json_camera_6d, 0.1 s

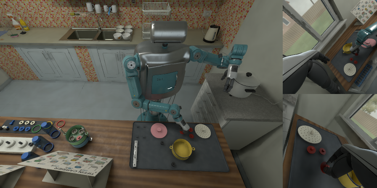R 326 295 1003, 4 70 72, 67 51 -54, 1, tips 15 35 124, 16 58 125, 7 44 66. L 555 -65 850, 1 67 74, 24 -72 65, 96, tips 15 12 123, 21 -106 124, 4 -106 125. Base. Camera 991, 0 -67 -74
{"right": {"position": [0.326, 0.295, 1.003], "rotation": [0.741, -0.504, 0.444, 0.671, 0.512, -0.536], "gripper": 0.001, "thumb": [0.015, 0.035, 0.124], "index": [0.016, 0.058, 0.125], "middle": [0.007, 0.044, 0.066]}, "left": {"position": [0.555, -0.065, 0.850], "rotation": [-0.970, -0.176, 0.166, 0.242, -0.722, 0.648], "gripper": 0.096, "thumb": [0.015, 0.012, 0.123], "index": [0.021, -0.106, 0.124], "middle": [0.004, -0.106, 0.125]}, "base": [0.000, 0.000, 0.000]}

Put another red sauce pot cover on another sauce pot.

{"right": {"position": [0.285, 0.284, 0.986], "rotation": [0.781, -0.465, 0.417, 0.623, 0.543, -0.562], "gripper": 0.000, "thumb": [0.016, 0.043, 0.121], "index": [0.018, 0.049, 0.122], "middle": [0.006, 0.044, 0.064]}, "left": {"position": [0.555, -0.065, 0.850], "rotation": [-0.970, -0.176, 0.166, 0.242, -0.722, 0.648], "gripper": 0.096, "thumb": [0.015, 0.012, 0.123], "index": [0.021, -0.106, 0.124], "middle": [0.004, -0.106, 0.125]}, "base": [0.000, 0.000, 0.000]}
